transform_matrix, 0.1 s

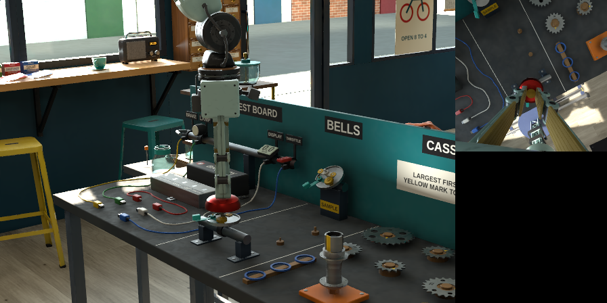R 621 -250 150, 0 0 -100, -59 -81 0, 25. Camera -331 -1554 616, 58 78 -23, 80 -60 -3
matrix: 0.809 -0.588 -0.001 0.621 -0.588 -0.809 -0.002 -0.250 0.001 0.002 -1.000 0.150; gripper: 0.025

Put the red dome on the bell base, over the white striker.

matrix: 0.809 -0.588 0.000 0.621 -0.588 -0.809 -0.003 -0.249 0.002 0.002 -1.000 0.139; gripper: 0.017
